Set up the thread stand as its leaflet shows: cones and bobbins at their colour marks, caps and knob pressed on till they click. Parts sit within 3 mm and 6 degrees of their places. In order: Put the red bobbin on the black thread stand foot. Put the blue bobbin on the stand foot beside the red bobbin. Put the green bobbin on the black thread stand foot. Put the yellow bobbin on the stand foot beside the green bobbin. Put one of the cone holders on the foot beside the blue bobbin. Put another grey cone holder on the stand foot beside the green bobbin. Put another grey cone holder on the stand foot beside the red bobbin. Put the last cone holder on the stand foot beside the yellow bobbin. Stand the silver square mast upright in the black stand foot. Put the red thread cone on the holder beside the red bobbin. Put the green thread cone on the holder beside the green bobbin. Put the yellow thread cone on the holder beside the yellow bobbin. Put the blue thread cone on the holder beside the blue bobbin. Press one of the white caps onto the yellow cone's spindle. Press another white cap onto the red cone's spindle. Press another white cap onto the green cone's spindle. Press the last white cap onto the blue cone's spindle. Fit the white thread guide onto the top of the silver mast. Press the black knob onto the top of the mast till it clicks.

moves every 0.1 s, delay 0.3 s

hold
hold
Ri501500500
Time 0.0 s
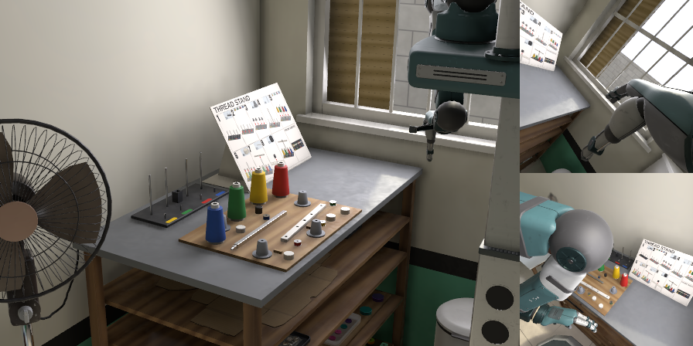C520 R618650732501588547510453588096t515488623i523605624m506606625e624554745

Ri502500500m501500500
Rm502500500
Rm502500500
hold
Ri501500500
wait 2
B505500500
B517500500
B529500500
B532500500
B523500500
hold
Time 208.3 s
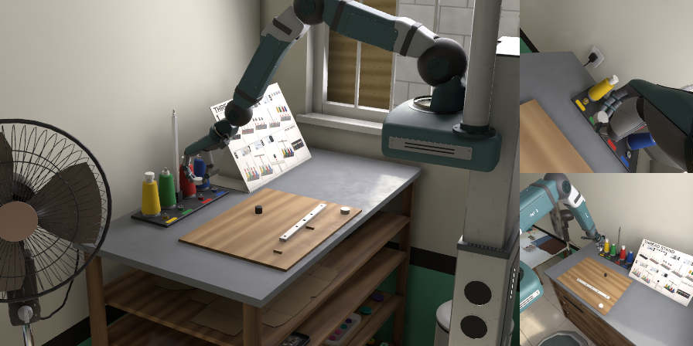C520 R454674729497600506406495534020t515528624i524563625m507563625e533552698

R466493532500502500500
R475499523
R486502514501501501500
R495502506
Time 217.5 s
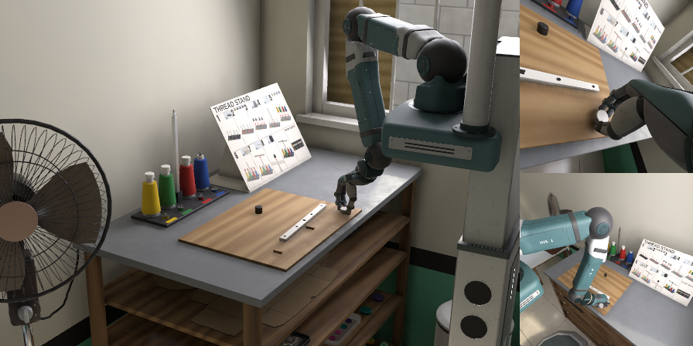C520 R564704742493600503461495592019t515530624i524565625m505563625e569570742

R460482517500492500500t501511497i499494498
R454482519500491500500
R452483520500492500500i499493498
R451483520500493500500t501513497
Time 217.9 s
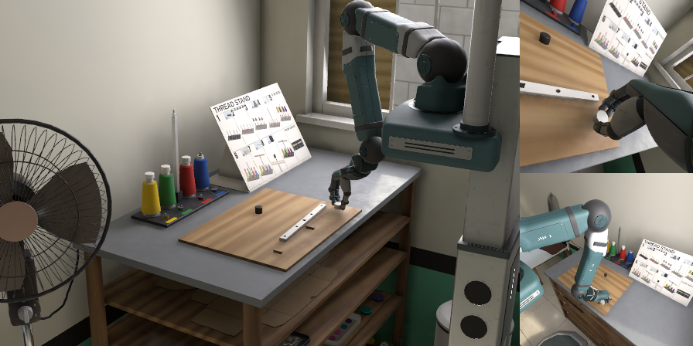C520 R557700745493600503457495590020t515529624i524565625m506564625e566564739

R451484520500493500500t501515496i499491498m500494498
R451484520500494500500t501518494i498490497m500493497
R451484519500494501500t501519494i498489497m500492497
R451484519500495501500t502518494i498490497
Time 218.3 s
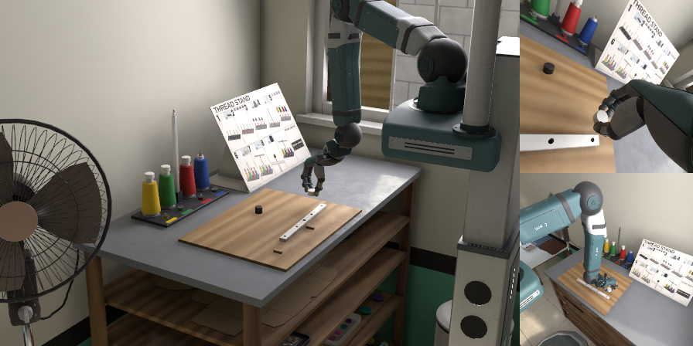C520 R537693754493600502447495584020t515529624i524565625m506563625e559554732

R451484520500495500500t502517495
R451484520500495500500
R452484520500496500500
R452484519500496501500
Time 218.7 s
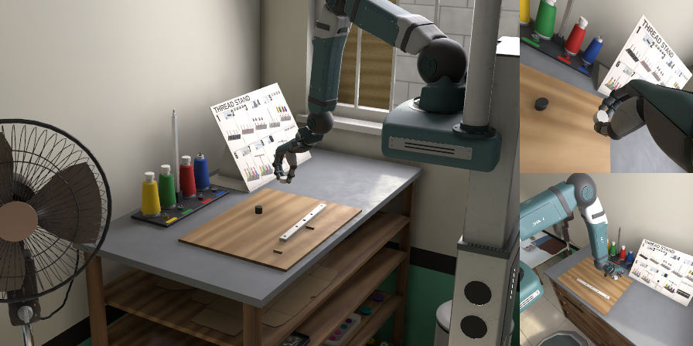C520 R517686763493600501439495579019t515529624i524565625m506563625e554550726

R452484520501496501500t502515495i498491497m500493497
R452484520501496501500
R452485520500497500500
R451485520500497500500t502518495i499490497
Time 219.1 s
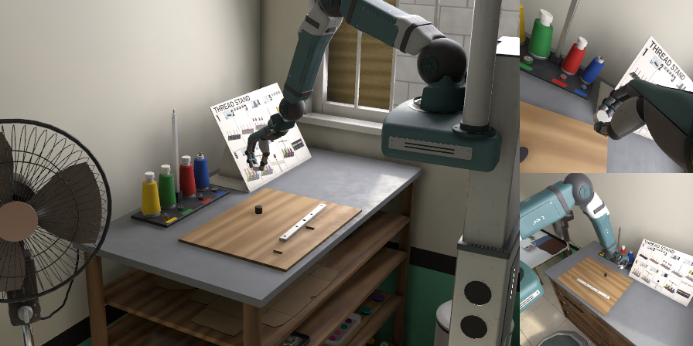C520 R496679772493600500434495575019t515529624i524565625m506563625e550551723

R452485520500497501500t502520494i499489497m500492497
R453486520501498501500t502521493
R455489519501498501500
R464495515500498501500t502519494
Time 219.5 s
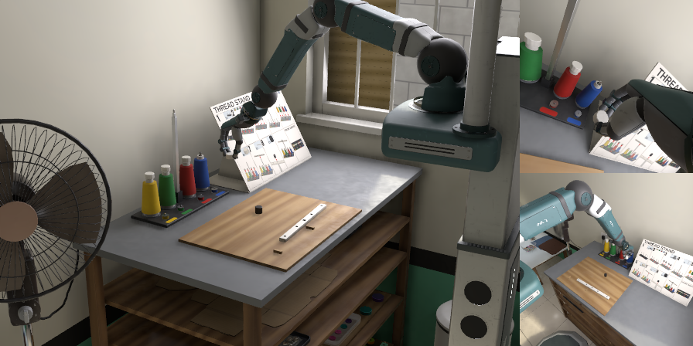C520 R475673780493600500430496572020t515529624i524564625m506563624e546558722

R476500510t502518494
R489502505t502517495i498490497
R497501501t502514496i498491497m500494498
Rt502511497i498493498m500496499
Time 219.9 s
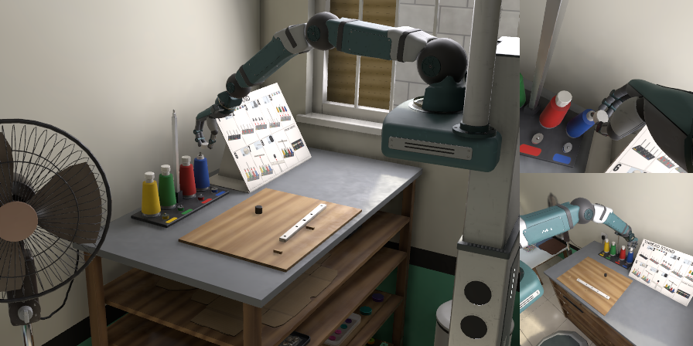C520 R457668788493600499428496569019t515530624i525564625m506563625e542573721

Rt502510497
hold
hold
R500505500t502519494i498490497m500492497
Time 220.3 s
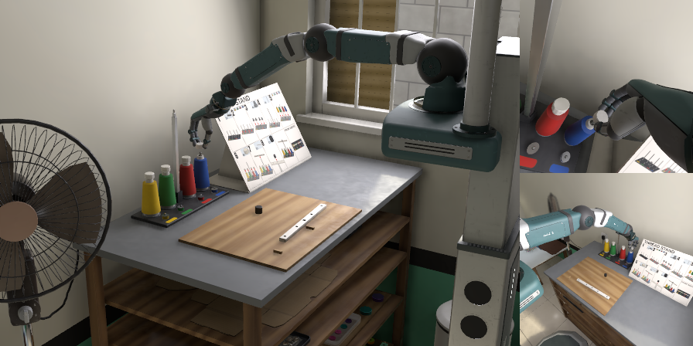C520 R454669789493600500428495569020t515529624i524565625m506564625e541578721

R500509500t503525491i498486495m500489495
R500511500t503525491
R500510500t503526491i498485495
R500511500
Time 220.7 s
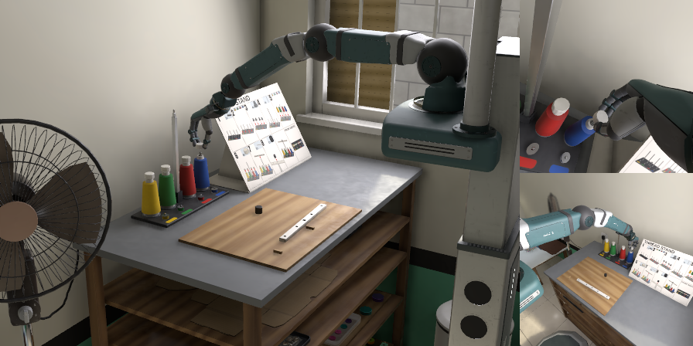C520 R454669789492600500428495569020t515529624i524565625m506563625e541579721

R499510500
R500511500
R500512500t504529489i497485495m499488496
R500511500t504533486i496483494m499487495
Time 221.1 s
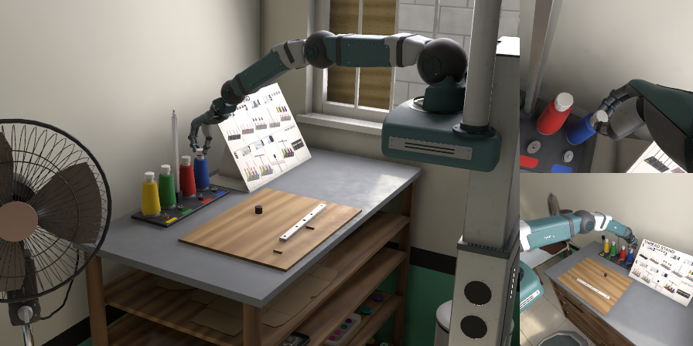C520 R454675789492600500428495569019t515529624i525564625m507563624e541585721

Rt506536484i496482493m499486494
hold
hold
R500505500
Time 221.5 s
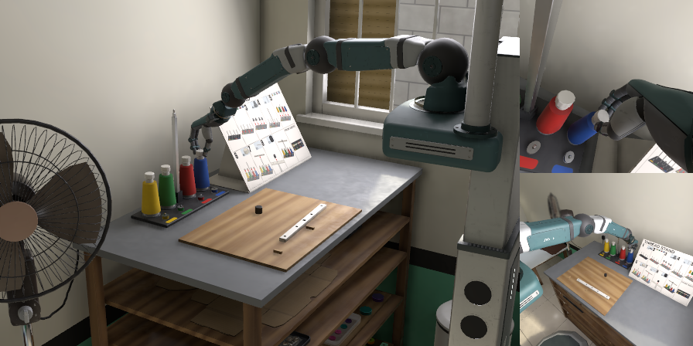C520 R454676789492600500428494569017t514530624i524563625m506561624e541587721

R500502500
R500498500
R500495500
R500495501t506533486m500488495
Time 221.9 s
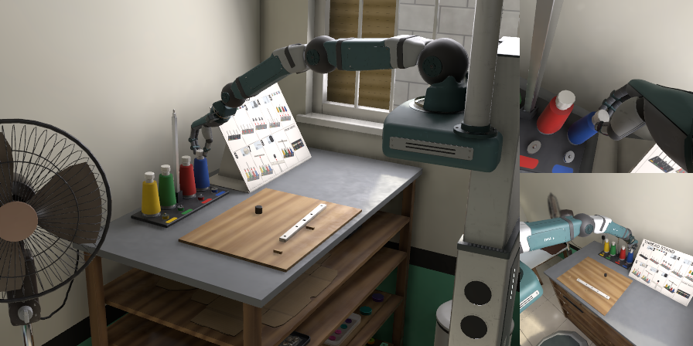C520 R454676789492600500428494569017t514530624i523563625m506561624e541586721

Rt506534485m500487494
Rt506535484m499486494
hold
Rt504528490i498485495m500489496
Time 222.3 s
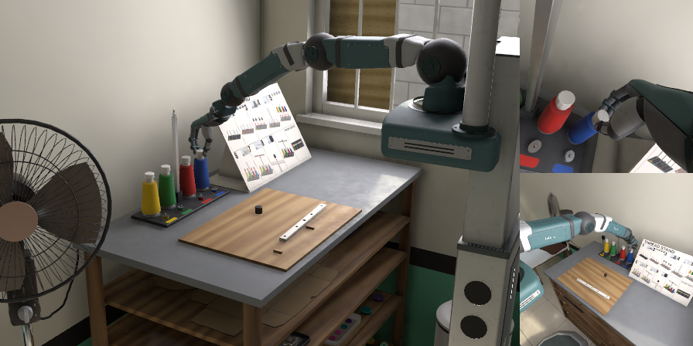C520 R454675789493600500428495569017t514530624i523564625m506562624e541584721

Rt501510498i499495499m501497499
Rt500499500i500501500m501501500
Rt500498500i500503500m500503500
Rt500497499i500505499m500505499
Rt500495499i500508500m500509500
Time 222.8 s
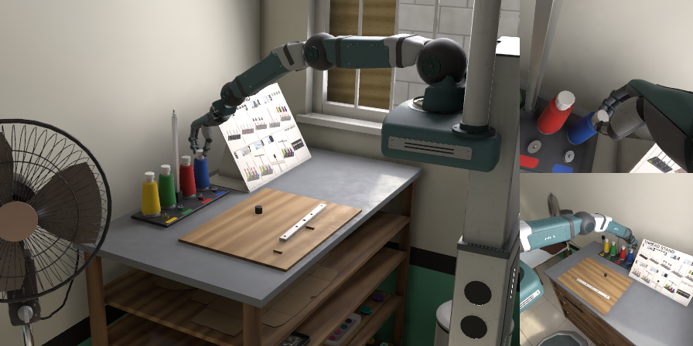C520 R454675789493600500428495569019t515529624i523564625m506562625e541584721

Ri500504500m500507500
Rt501497500
Rt501500500
hold
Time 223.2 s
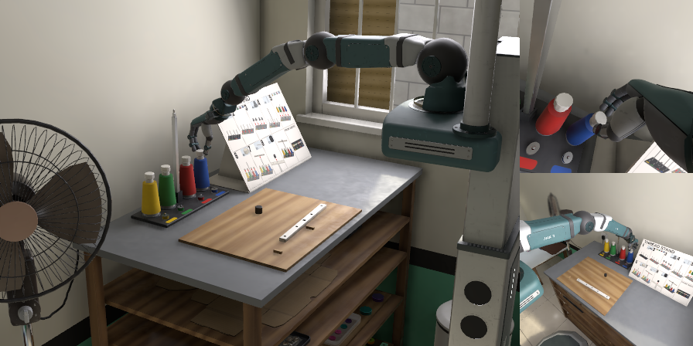C520 R453674790492600500428494569029t514524624i523570625m506568625e541584721

hold
R502493498
R505486495500499499500
R515483487501498499500
R526486478501498498500
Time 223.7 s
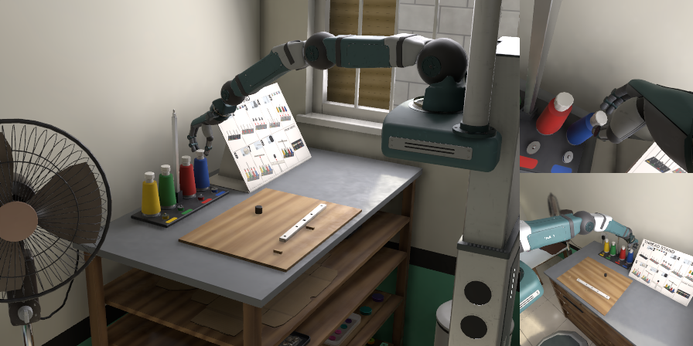C520 R454674789492600500428495569034t515522624i523571625m506572625e541584721

R533492472500498498500
R535500470500497497500
R534507470500497497500
R531511473500497497500
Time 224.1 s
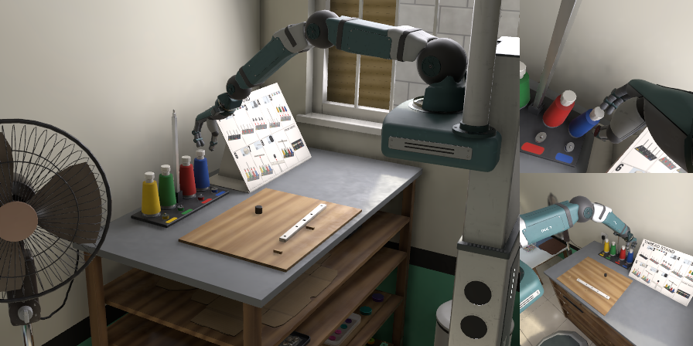C520 R460668784493600501427495568034t515522624i523571625m506572625e542567720

R522514482
R511514490
R504510496
R501503499500499499500
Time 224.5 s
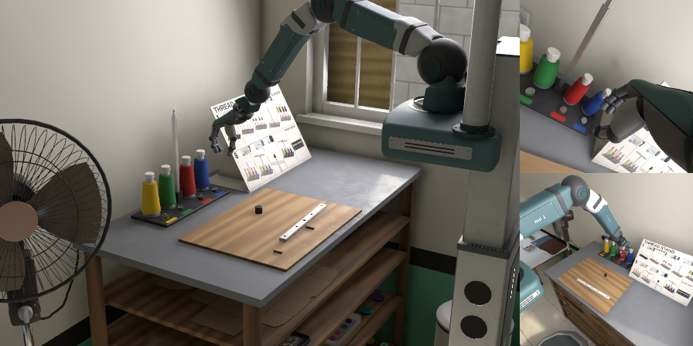C520 R474670772497600502424496565034t515522624i523571625m506572625e545552718

hold
R500499500500500500500
Rt500500501
Rt500497501i500505501m500496498
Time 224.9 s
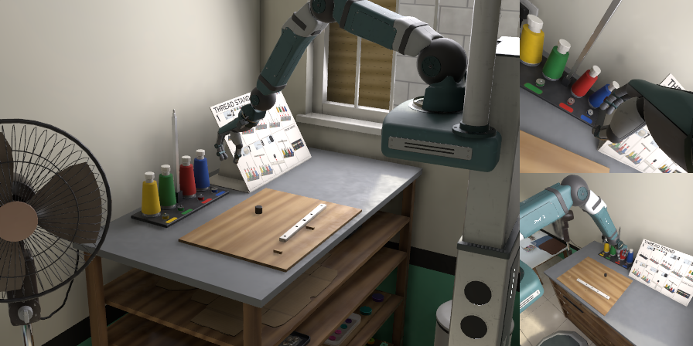C520 R477674769498600502423497564034t515522624i523571625m506572625e544553718

Rt500486502i498517502m499484488
Rt500475501i496524501m499473468
Rt500472499i495527498m500478459
Rt500480497i494518497m501489469
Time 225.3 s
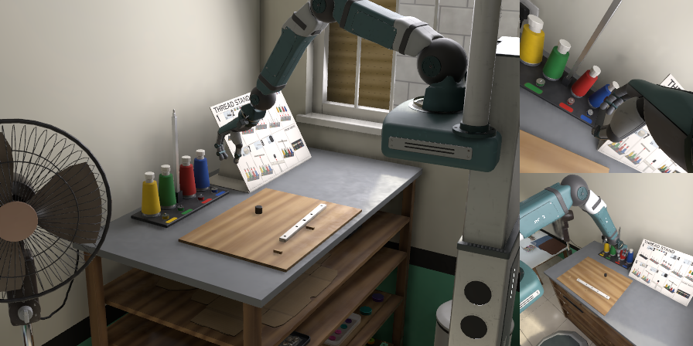C520 R477674769498600502423497564036t515520625i523574626m506569623e544553718

Rt500490497m501499482
hold
hold
hold
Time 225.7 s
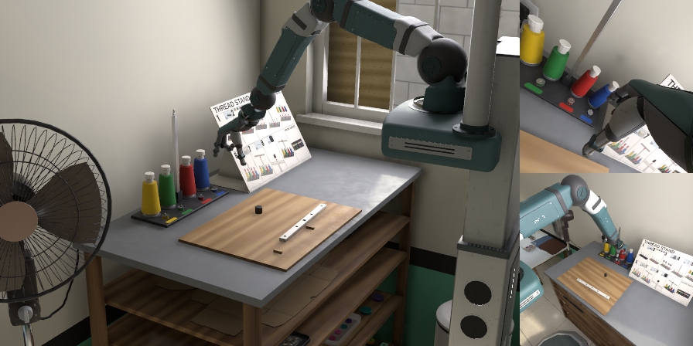C520 R477674769498600502423497564068t515491624i517605624m506543580e544553718

Rm500500499
hold
R502501498t500514502i499491501
R508503493500499500500t500518502i499487501
R516506486501498499500t500516501
R527510477501498499500t500511500i500495499
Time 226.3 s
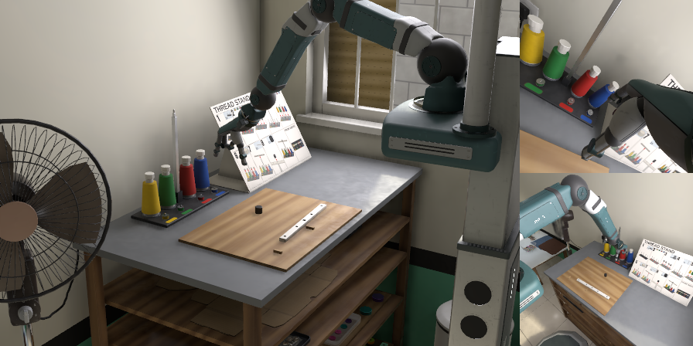C520 R477674769498600502423497564070t515488623i516604624m506544574e544553718

R534513470502497499500t500512500i500493499
R538515468502496498500t500513500i500490500
R539516467502497498500t500511500i500490500
R538515467502497498500t500509500i500489500
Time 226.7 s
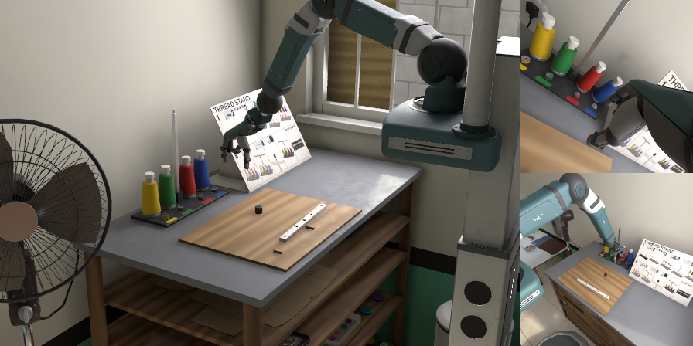C520 R484676764499600503422497563045t515507625i515590626m506544574e545550717

R538515466501496498500t500506500i500488500
R538515466501496498500t501504499i501493499
R538516467502497498500t500499500i500497500
R538516468502497498500t501506499i501492499
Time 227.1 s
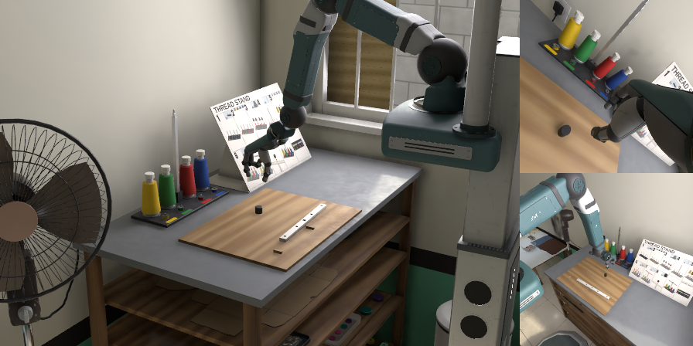C520 R500683750500600506419496558025t515521625i515578626m506544574e546547716

R537517467502496498500t500499500i500499500
R536518468502496498500t500507499i500493499
R533518471501497499500t499499500i499502500
R524516479501498499500
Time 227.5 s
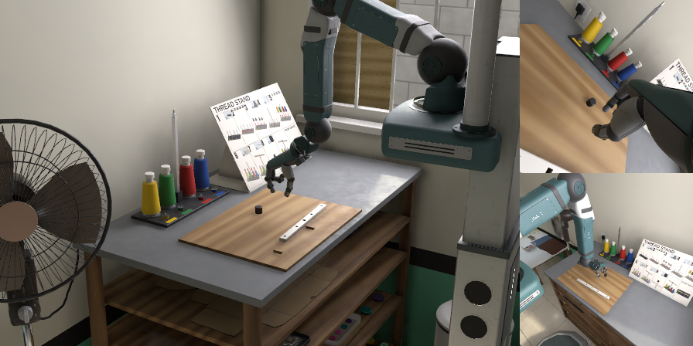C520 R517689736502600509416497554017t515524624i515569625m506544574e545549716

R514512488
R506507494
hold
R500500500
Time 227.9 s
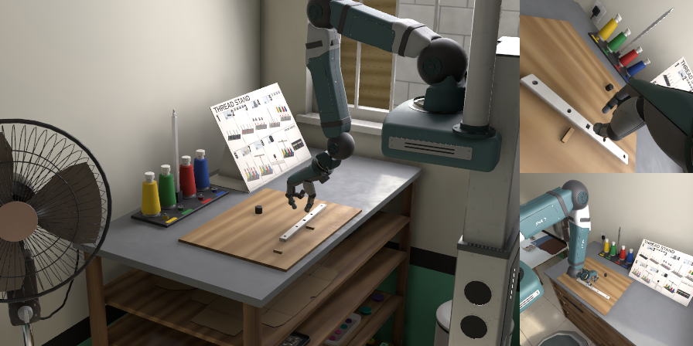C520 R530696724503599512413497550014t515526624i515568625m506544574e542558717

hold
hold
hold
hold
hold
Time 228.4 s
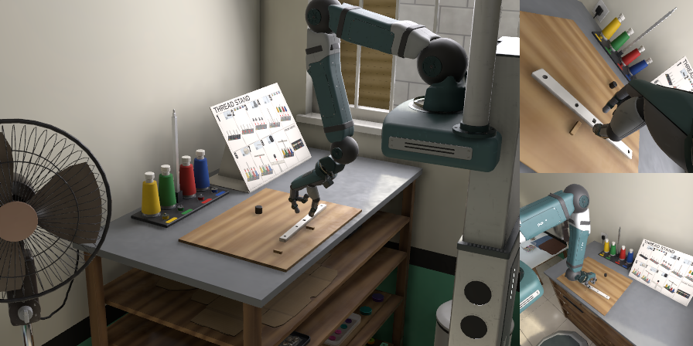C520 R532698722504599512413497549016t515525624i515569625m506544574e541560718

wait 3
R500506500
R500513500
R500515500
R500514500
R500509500
hold
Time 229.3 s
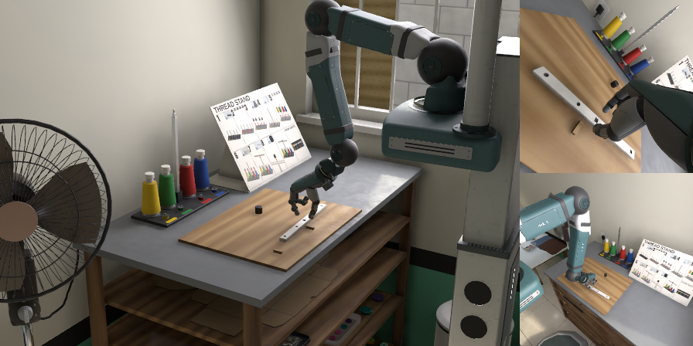C520 R532701722504599512413497549016t515525624i515569625m506544574e541563718

Rt500504500i500496500
hold
Ri500496500
Rt500504500i500496500
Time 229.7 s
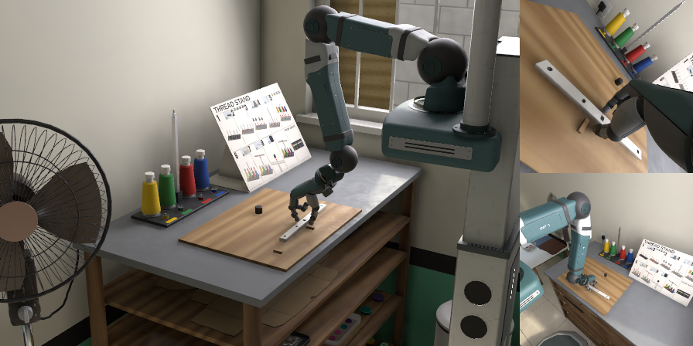C520 R532704722504599512413498549016t515525624i515569625m506544574e540567718

Rt500505500
hold
Ri500496499
Rt501508498i501493498m500500497
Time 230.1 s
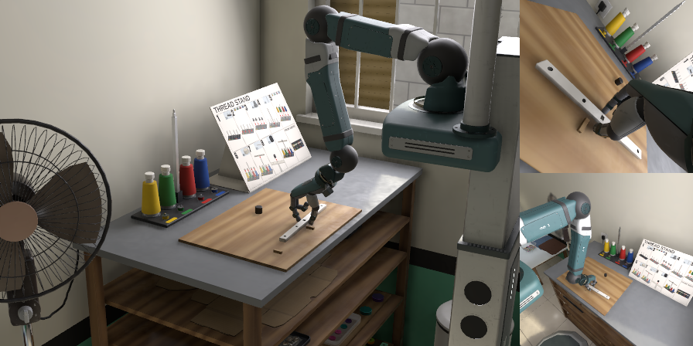C520 R532704722504599511413498549012t515526624i515564625m506544574e540566718

R499501501t501509498
R499501501499502501500m500500497
R500501501498505502500m500500497
R500501502496508504500t501507498m500500497
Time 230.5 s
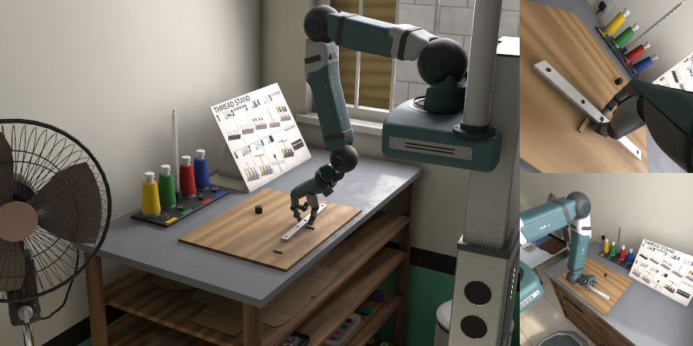C520 R532704722504599511413498549009t515528625i516560625m506544573e540566718

R500501502494511505500m500500497
R500501502493513506500m500500497
R501501501493513506500
R502501501493513506500t503506499m500500497
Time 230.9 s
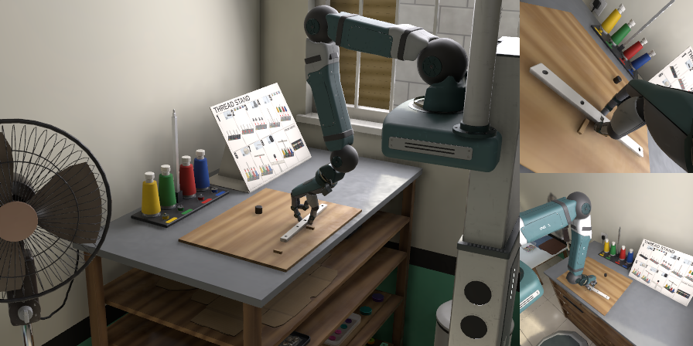C520 R532704723502600508417497555008t514529624i516560625m506544569e541567719

R502501501493513507500
R502501501494513507500
R502502501494512507500
R502502501496510505500
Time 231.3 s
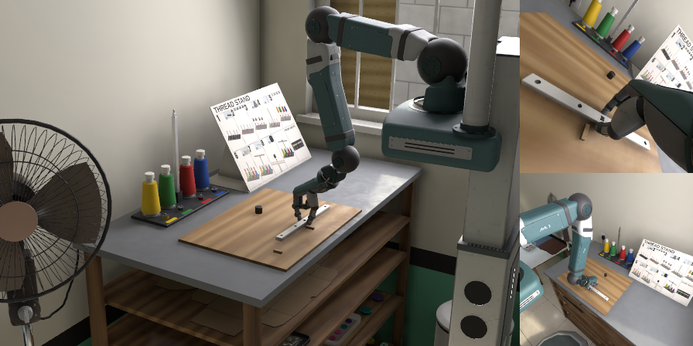C520 R532704723494600498428497570007t513530624i516560625m506544566e542567720

R501502501497506504500
R500500500500501501500t505505499
R499498500502497498500
R499493500504492496500t504504499
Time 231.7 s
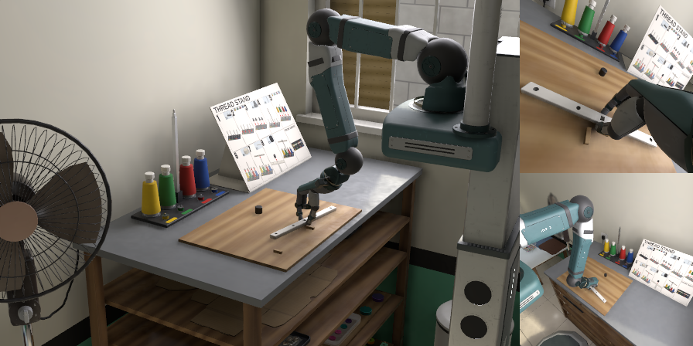C520 R532704723484598491442498581007t512530624i516561625m506544565e542569722

R499489500505489494500t501503500i500497500m500500501
R499489499506488493500m500500502
R498489499506488494500i500497499
R498491499504491495500t499504499i500495499m500500502
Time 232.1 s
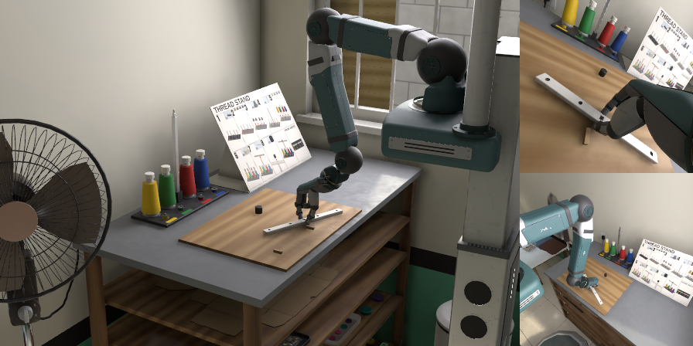C520 R532703723486599493438497579008t517530624i516561625m506544565e542567721

R499494499503494497500
R500498499501497498500
hold
R500500500500500500500m500500501
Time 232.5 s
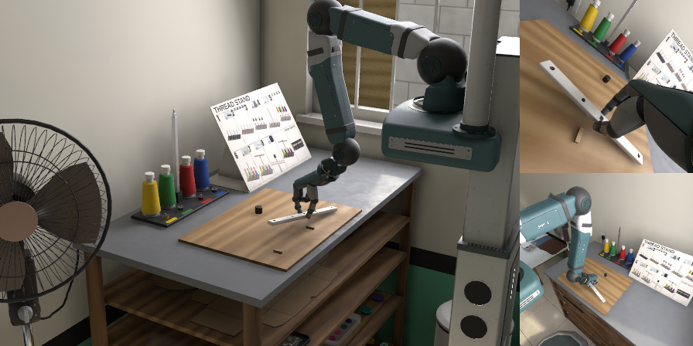C520 R532699723496600499426497567008t516529625i515561625m506544567e543561719

Rt500503499i501497499
Rm500500502
Ri500498499m500500502
R499498500t499504500i500496499m500500502
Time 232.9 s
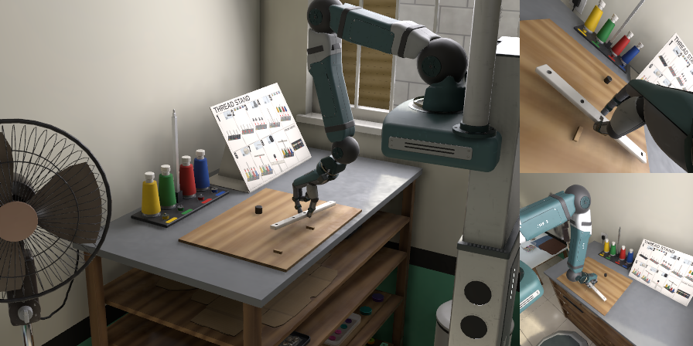C520 R532698723497600500424498565008t516529625i515561626m507544567e542560719

R494491502500499500500t499505499i500495498
R487483505i501495499m500500499
R476475510500498500500t501505499
R467468514500497500500
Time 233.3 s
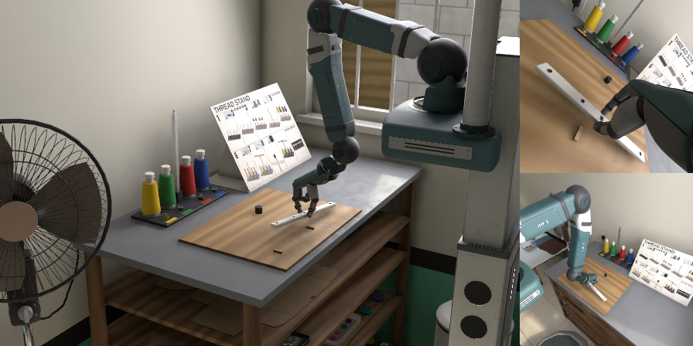C520 R532698723497600500424498565008t516529624i515561625m507544570e542560719

R461465516500497500500
R459466517500497500500t500504499i500496499
R458466518500497500500t500503499i500497499
R458466517500497500500m500500501
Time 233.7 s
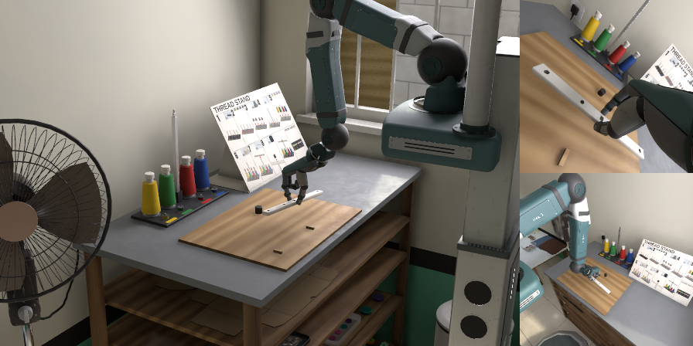C520 R522688727497600500422497563008t515529625i516561626m507544569e544548715

R459466516i500498499
R458467517500498501500t500503500m500500502
R458467517500498500500t500504499i501495499
R458467517500498500500t500505499m500500499
